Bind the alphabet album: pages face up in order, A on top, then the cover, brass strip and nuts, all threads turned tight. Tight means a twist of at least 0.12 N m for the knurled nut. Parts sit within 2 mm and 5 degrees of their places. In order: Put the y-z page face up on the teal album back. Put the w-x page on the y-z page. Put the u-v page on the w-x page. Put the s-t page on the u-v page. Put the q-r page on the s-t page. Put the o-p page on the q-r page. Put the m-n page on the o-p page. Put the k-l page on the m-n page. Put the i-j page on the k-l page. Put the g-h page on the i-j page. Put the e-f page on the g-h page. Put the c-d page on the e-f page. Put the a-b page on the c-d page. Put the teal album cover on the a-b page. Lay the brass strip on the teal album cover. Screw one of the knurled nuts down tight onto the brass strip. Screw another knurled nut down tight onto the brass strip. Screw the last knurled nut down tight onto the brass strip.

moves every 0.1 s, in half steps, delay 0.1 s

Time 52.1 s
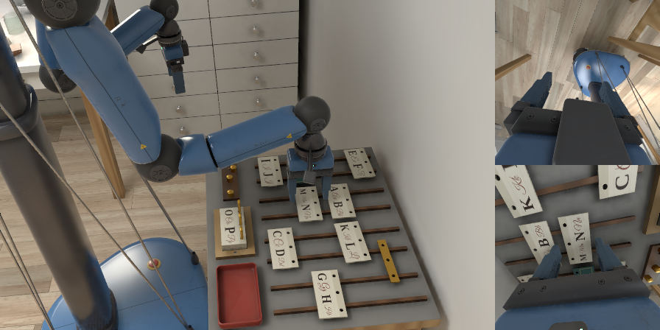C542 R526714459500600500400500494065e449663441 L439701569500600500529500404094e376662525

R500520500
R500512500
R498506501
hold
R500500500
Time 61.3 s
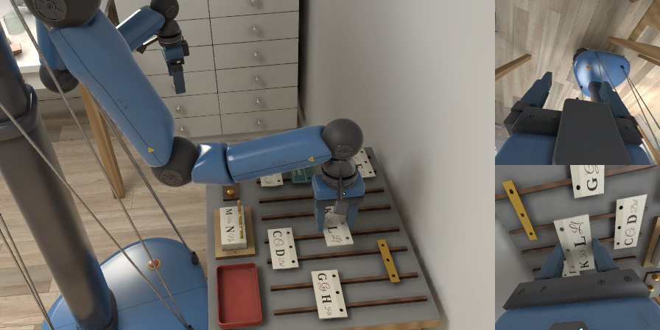C542 R532704431500600500400500491053e453662435 L439701569500600500529500404094e376662525

R391486517
R391492517
R388498515501502502500
R388500515
R391500517
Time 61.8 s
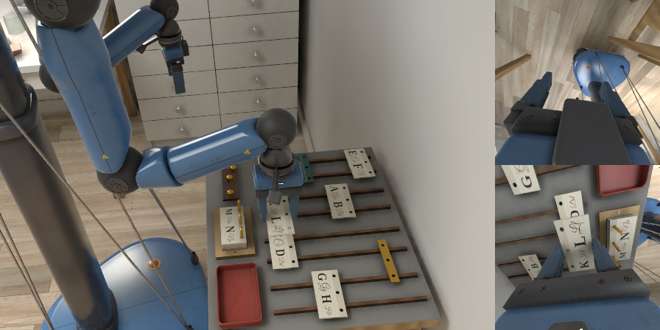C542 R502702436500600500400500492053e425665436 L439701569500600500529500404094e376662525

R405500515
R421500513
R446502508
R468506504
R486504502500502500500
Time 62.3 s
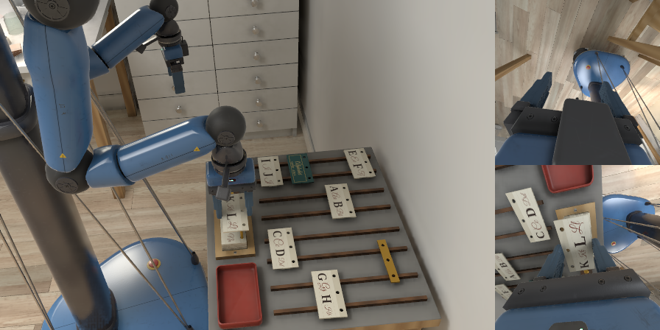C542 R483702439500600500400500492053e405663435 L439701569500600500529500404094e376662525

hold
R500500500
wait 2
R501502504
R502506506
R501508504
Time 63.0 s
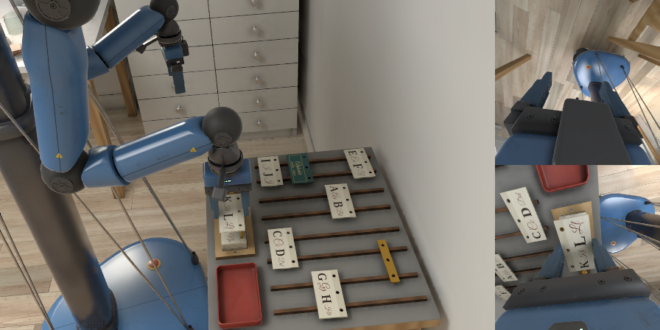C542 R482703439500600500400500493053e405663434 L439701569500600500529500404094e376662525

R501510502
R498512501
R498512501
R500514500
R500518500
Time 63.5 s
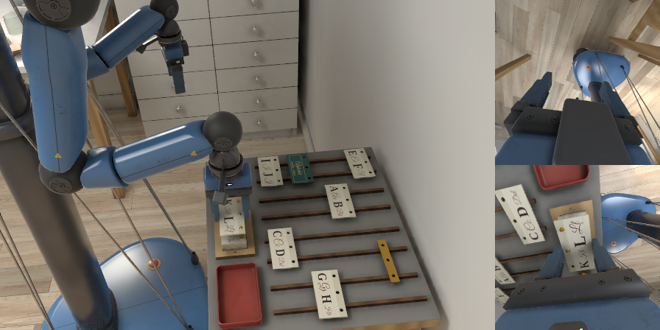C542 R482707440500600500400500493053e404662434 L439701569500600500529500404094e376662525

R500522500
R500524500500500500512
R500520500
R500512500
R500506500
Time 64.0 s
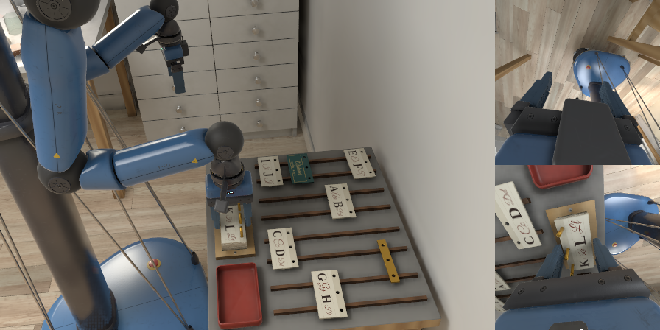C542 R482712440500600500400500493065e403662434 L439701569500600500529500404094e376662525

hold
hold
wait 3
R500488500
R501474504
R510464520
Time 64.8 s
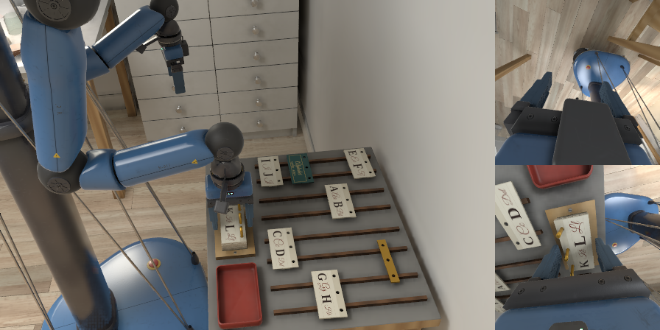C542 R483711440500600500400500493065e404662434 L439701569500600500529500404094e376662525

R519458540
R530464565
R538478581
R542490588
R543496590
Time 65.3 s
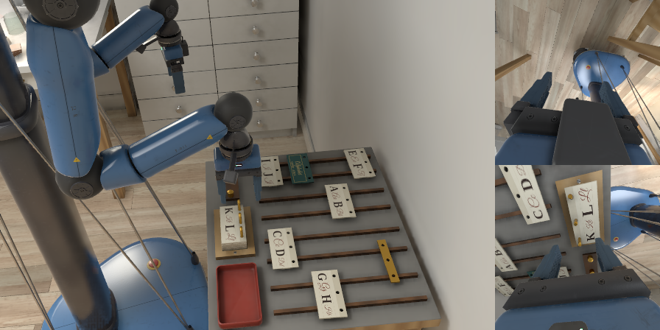C542 R490702455500600499400500493065e418665433 L439701569500600500529500404094e376662525

R540500589
R540504589
R540510587
R538518581
R530530565
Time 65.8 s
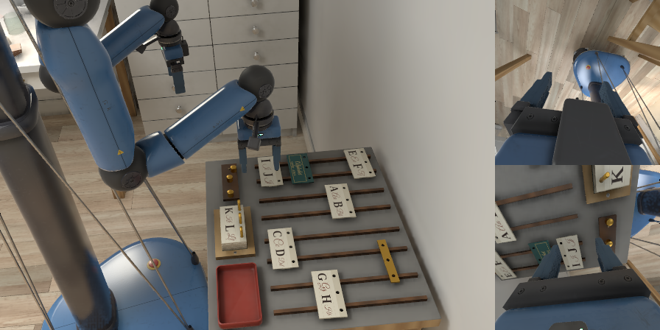C542 R501704480500600499400500493065e436665441 L439701569500600500529500404094e376662525

R521538546
R511534524
R505524509
hold
hold
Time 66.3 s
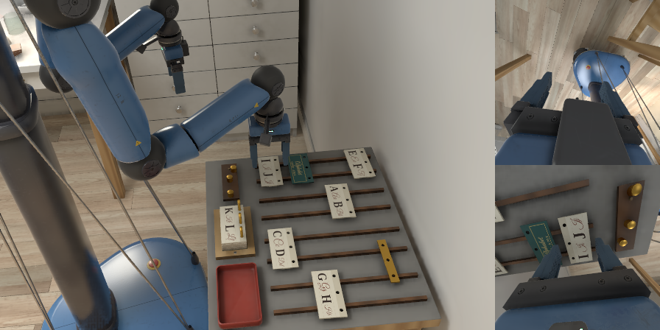C542 R505712488500600499400500493065e439664444 L439701569500600500529500404094e376662525

R499500498
hold
R500502500
R500514500
R500524500
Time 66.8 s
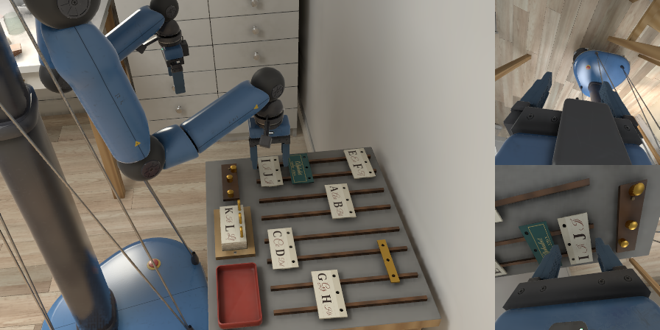C542 R505713488500600500400500493065e439664444 L439701569500600500529500404094e376662525

R500526500
R500522500
R498512501
R498506501
hold
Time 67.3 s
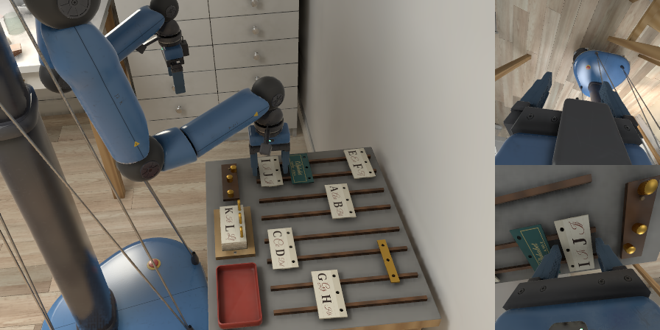C542 R505718488500600500400500493065e439665443 L439701569500600500529500404094e376662525

hold
R502500499500500500485
hold
R500498500
hold
hold
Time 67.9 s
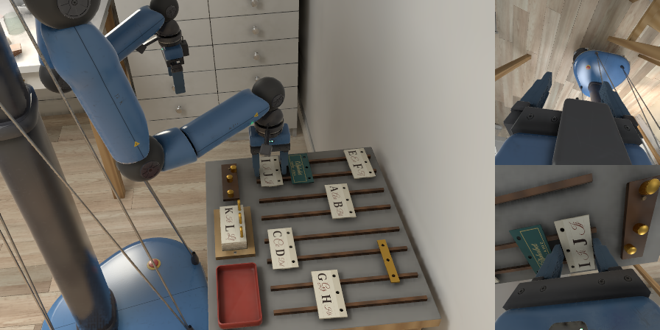C542 R505718488500600500400500493053e439665443 L439701569500600500529500404094e376662525

hold
R500498500
R500488500
R499474498
R495456489
R487444474
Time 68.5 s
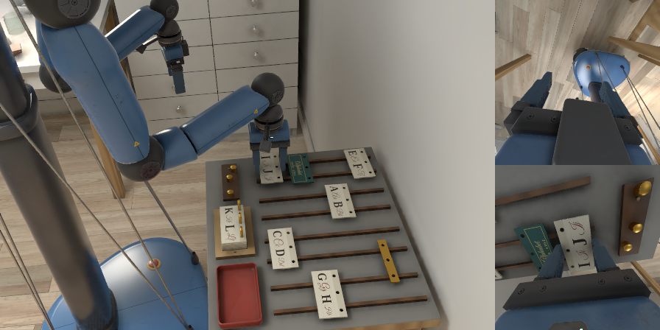C542 R504712487500600500400500493053e438665443 L439701569500600500529500404094e376662525

R476446450
R466456428
R463470415
R459484409
R457494410
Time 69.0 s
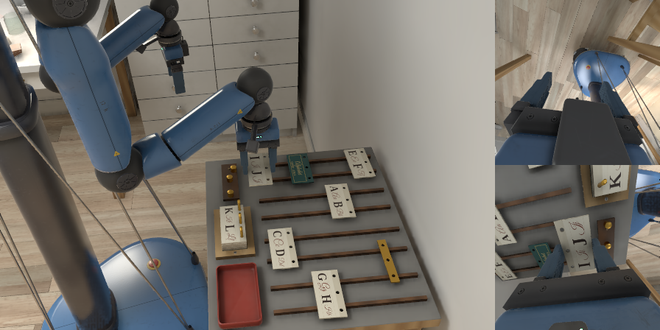C542 R496702468500600500400500493053e426666435 L439701569500600500529500404094e376662525

R457500410
R460502411
R460500413
R465500424
R473502439
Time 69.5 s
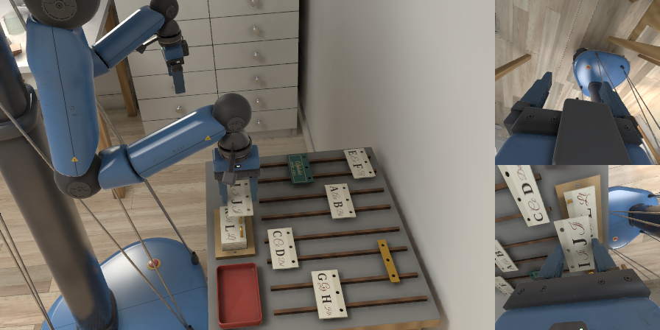C542 R485702445500600500400500493053e409663433 L439701569500600500529500404094e376662525

R483504459
R489504476
R494504487
hold
hold
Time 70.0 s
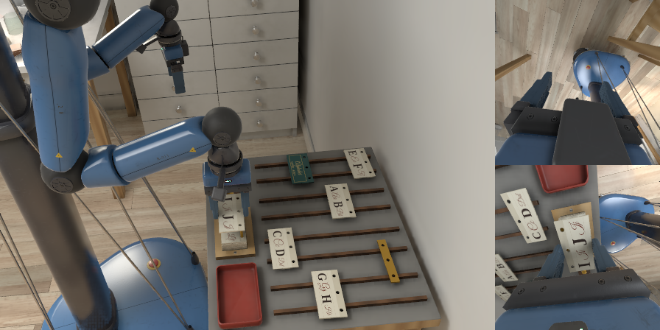C542 R482703439500600500400500493053e404663435 L439701569500600500529500404094e376662525

hold
R501502504
R502506506
R501508504
R500508500
R500512500
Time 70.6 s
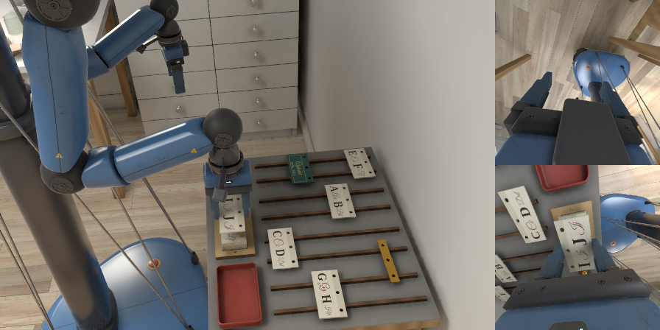C542 R482704439500600499400500493053e404662434 L439701569500600500529500404094e376662525

R500514500
R500516500
R500516500
R500518500
R500520500500500500512
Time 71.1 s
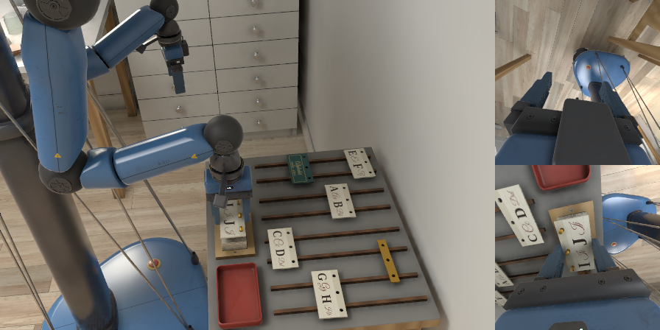C542 R482709439500600500400500493053e404662434 L439701569500600500529500404094e376662525

R500516500
R500510500
hold
R498502501
hold
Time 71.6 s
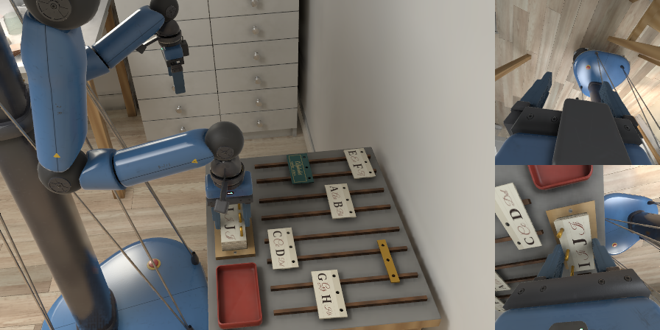C542 R482712439500600500400500493053e403662434 L439701569500600500529500404094e376662525

R500500500
hold
hold
hold
R501484498
R505470495
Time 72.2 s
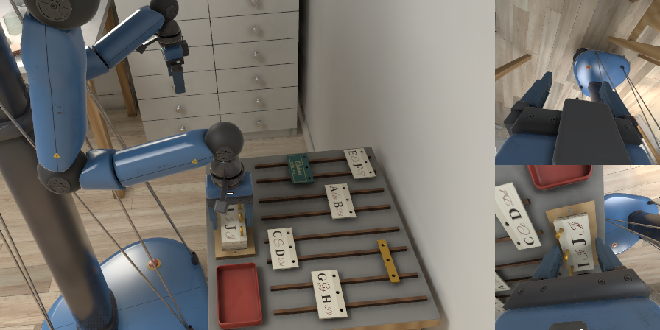C542 R482711439500600500400500493065e403662434 L439701569500600500529500404094e376662525

R523460479
R545458461
R566470443
R579488431
R584498426500500500500
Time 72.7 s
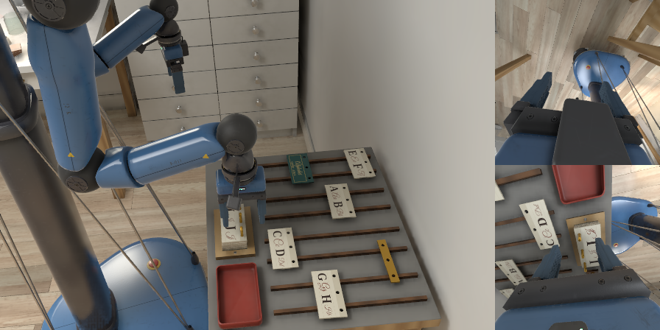C542 R494702429500600500400500493065e420665437 L439701569500600500529500404094e376662525

R582502426
R580504429
R582506428
R582512428
R579518431
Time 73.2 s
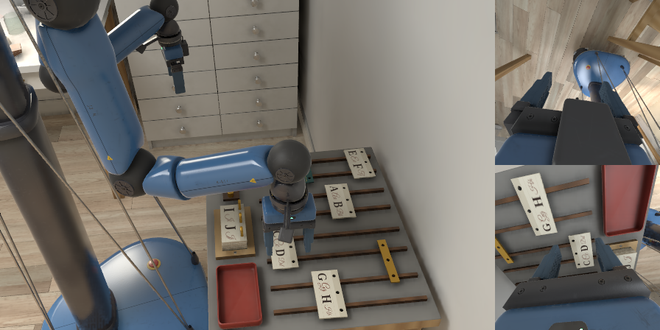C542 R516703409500600500400500493065e445664431 L439701569500600500529500404094e376662525

R569526440
R554530453
R533530470
R515524488
R504514499
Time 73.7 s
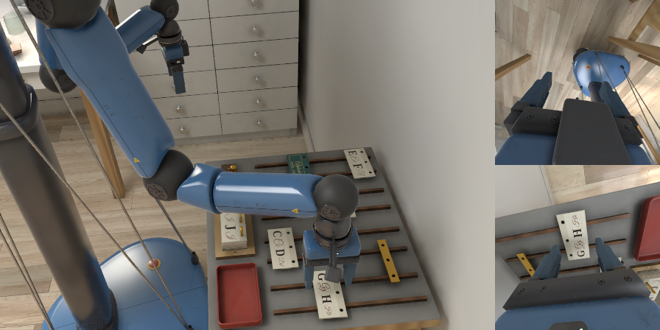C542 R531711396499600500400499493065e457660425 L439701569500600500529500404094e376662525

hold
hold
R500500500
R500502500
R500514500500502500500
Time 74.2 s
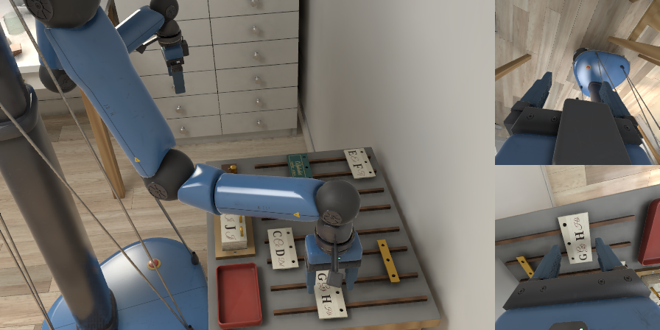C542 R531712396500600500400500493065e457660425 L439701569500600500529500404094e376662525

R500524500500504500500
R500526500500504500500
R498520501
R500512500
R500506500
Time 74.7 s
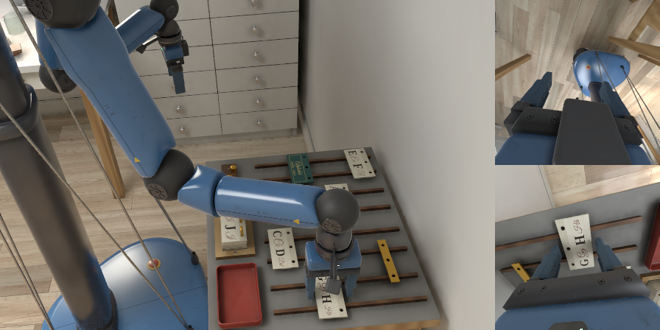C542 R531717396500600500400500495065e456660425 L439701569500600500529500404094e376662525

R500502500
hold
R500500500500500500485
hold
hold
hold
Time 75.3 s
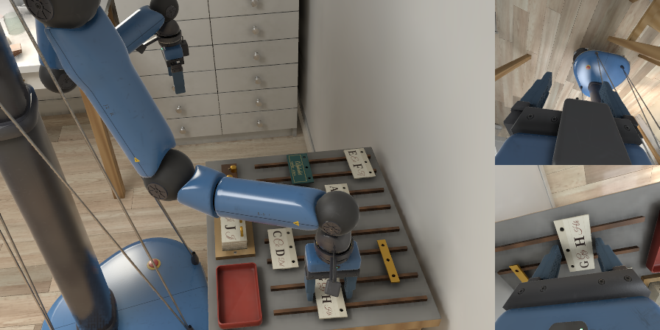C542 R531718396500600500400500495063e456660425 L439701569500600500529500404094e376662525

hold
hold
R500496500
R498486501
R495472503
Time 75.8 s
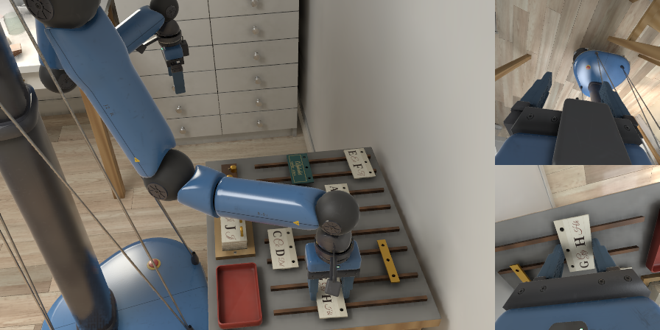C542 R531717396500600500400500495053e456660425 L439701569500600500529500404094e376662525

R482454517
R465442532
R443448548500498500500
R428462563
R420476571
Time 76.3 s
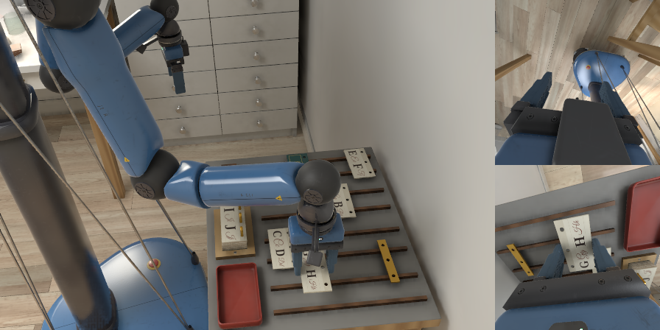C542 R519704406500600499400500494053e445664430 L439701569500600500529500404094e376662525

R416484572
R416492572
R418498572
R418500572502498501500
R417500570
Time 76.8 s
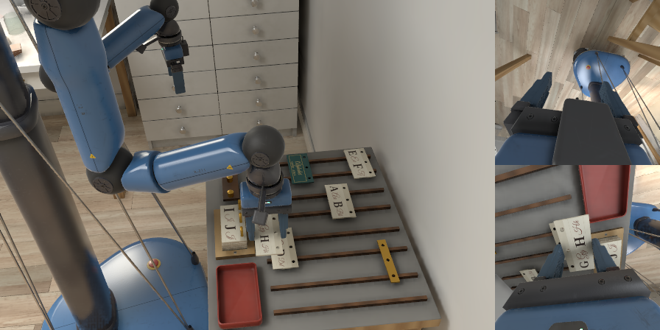C542 R497702426500600500400500494053e421665437 L439701569500600500529500404094e376662525

R426500563
R439502551
R460504536
R475506521
R489504511
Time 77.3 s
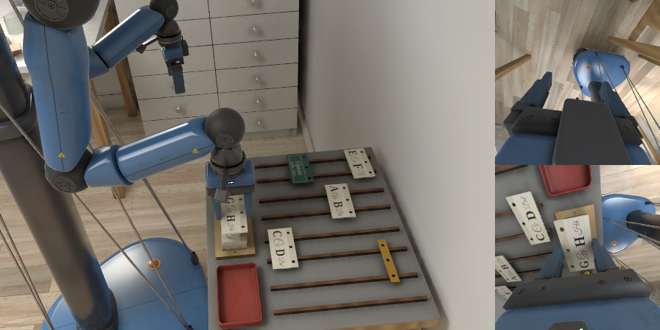C542 R483702438500600500400500493053e405663435 L439701569500600500529500404094e376662525

hold
hold
hold
R501502502500498500500
R502506506
R502508506
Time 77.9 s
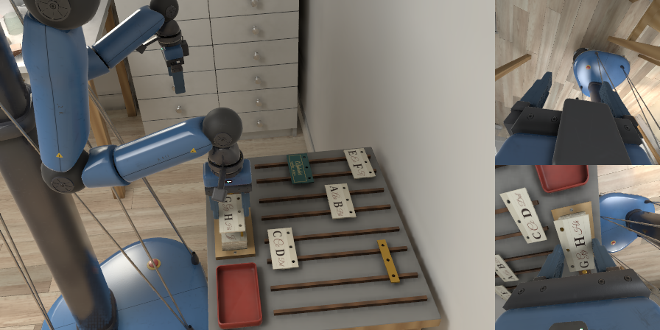C542 R482703439500600500400500493053e405663435 L439701569500600500529500404094e376662525

R501510502
R500512500
R499514498
R500516500
R500516500
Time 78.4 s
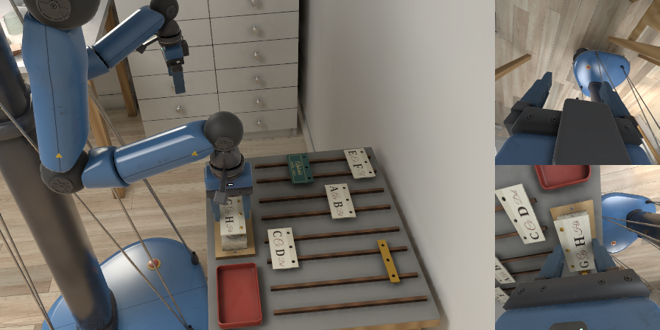C542 R483707439500600500400500493053e404662435 L439701569500600500529500404094e376662525

R500516500
R500516500500500500512
R500512500
R500508500
hold
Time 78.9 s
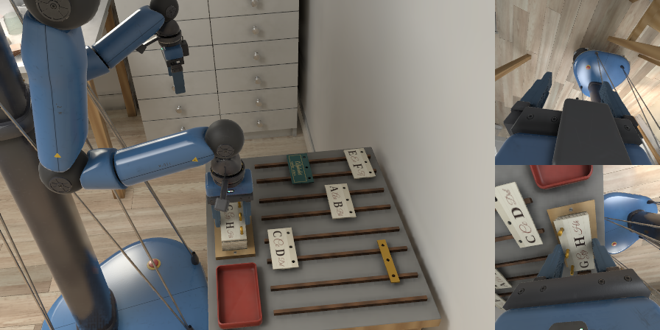C542 R483711440500600500400500492065e404662434 L439701569500600500529500404094e376662525

hold
hold
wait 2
R500486500
R505472503
R523462517
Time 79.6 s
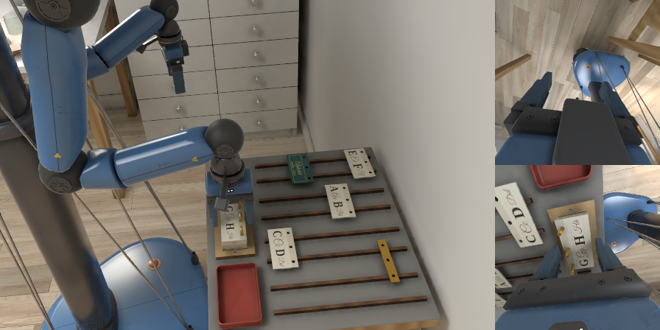C542 R483708440500600500400500492065e404663434 L439701569500600500529500404094e376662525

R546460531
R568474544
R582490553
R588496557
R586498560500500500500
